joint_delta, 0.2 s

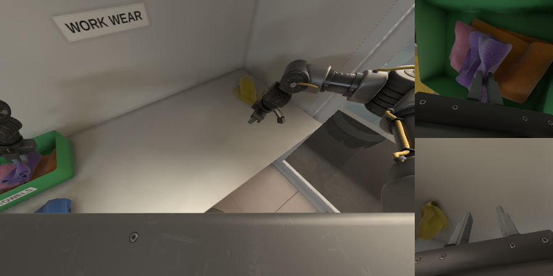R joints 89 37 -99 99 -65 -16 95, 596 -232 146, 32 12 -94, -79 59 -20, 46. L joints 95 69 -128 60 -70 -11 -67, 375 804 115, -19 46 -87, 43 -76 -50, 8. Torso joints 763. Base. Head 0 56. Camera 121 0 667, 56 0 -83, 0 -100 0

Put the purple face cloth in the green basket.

L479485502503504498522497 B500500500
